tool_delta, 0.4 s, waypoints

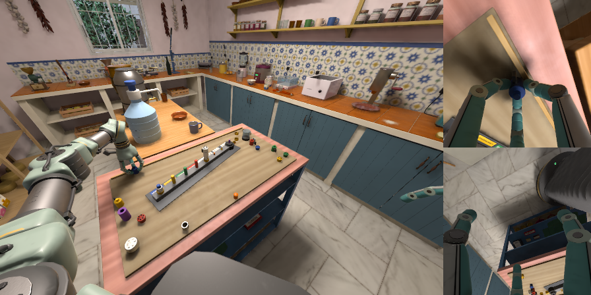R 479 319 142, 0 100 0, -95 0 32, 142, tips 0 -82 147, 71 41 147, -71 41 147. L -457 548 560, 0 100 0, -60 0 80, 25, tips 0 21 147, 18 -10 148, -17 -10 148. Base. Head 19 36. Camera 588, 0 59 81, 100 0 0

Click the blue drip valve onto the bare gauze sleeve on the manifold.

R500500500 L497492481500500503483t500489495i486509492m515509491 B500500500
